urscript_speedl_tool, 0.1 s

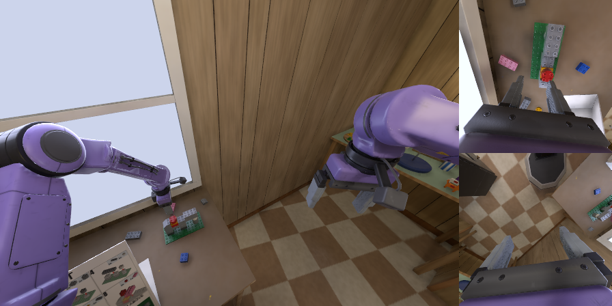R 242 305 208, 0 100 0, -99 0 13, 94. L -279 630 405, -2 100 1, 37 2 -93, 47. Base. Camera 794, 0 61 79, 100 0 0

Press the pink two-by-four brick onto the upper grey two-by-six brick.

speedl(in_tool([0.000, 0.000, 0.000, 0.00, 0.00, 0.00]), a=5) # right
rq_move(0) # right
speedl(in_tool([-0.049, -0.229, 0.051, 0.04, -0.19, 0.76]), a=5) # left
rq_move(51) # left
set_base([0.000, 0.000, 0.00])
